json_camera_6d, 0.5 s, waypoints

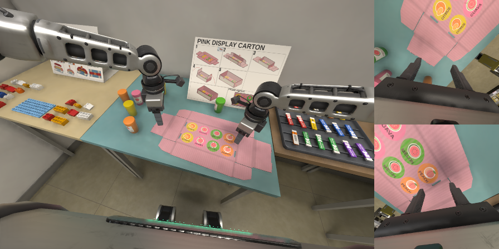R 225 45 517, 0 61 79, 65 -60 46, 62. L -104 -40 495, 0 62 79, 6 79 -62, 74. Base. Head 6 52. Camera 479, 0 -61 -79
{"right": {"position": [0.225, 0.045, 0.517], "rotation": [-0.756, -0.519, 0.398, 0.654, -0.598, 0.462], "gripper": 0.062}, "left": {"position": [-0.104, -0.040, 0.495], "rotation": [0.998, -0.041, 0.038, 0.056, 0.786, -0.615], "gripper": 0.074}, "base": [0.000, 0.000, 0.000], "head": [0.103, 0.909]}

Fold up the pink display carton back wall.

{"right": {"position": [0.243, 0.084, 0.502], "rotation": [-0.927, -0.294, 0.234, 0.376, -0.733, 0.567], "gripper": 0.057}, "left": {"position": [-0.058, -0.008, 0.564], "rotation": [0.941, 0.264, -0.210, -0.337, 0.743, -0.578], "gripper": 0.052}, "base": [-0.001, 0.000, 0.000], "head": [0.104, 0.908]}
